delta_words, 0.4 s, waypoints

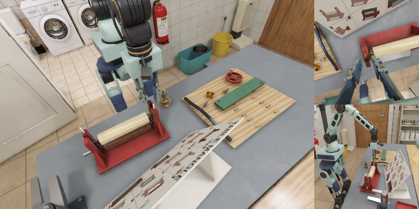R -66 383 366, 0 100 0, -89 0 -46, 31. Base. Camera 1407, -8 75 66, 99 11 0

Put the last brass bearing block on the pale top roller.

R right 50 up 40 away 30 ccw 7 open 17 B500499500
